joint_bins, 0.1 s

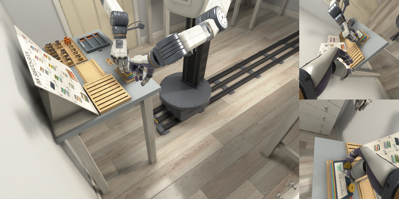R joints 85 18 -93 84 67 -52 32, 614 52 874, 0 -1 -100, 75 66 0, 30, tips 16 24 124, 24 70 125, 6 70 125, -10 40 66, -21 39 60. L joints 81 24 -34 27 85 -100 -106, 710 275 978, 28 -17 -95, 23 97 -11, 13, tips 15 -33 125, 24 -60 125, 7 -61 126, -10 -40 66, -21 -39 60. Torso joints 628. Base. Camera 1077 716 1467, -46 -51 -72, -69 72 -6

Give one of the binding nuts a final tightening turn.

126 128 131 124 139 129 107 80 128 128 128 128 128 128 128 128 128 128 128 128 128 128 128 128 128 128 129 128 128 128 36 128 128 128 128 128 128 128 128 128 128 128 128 128 128 128 128 128 128 128
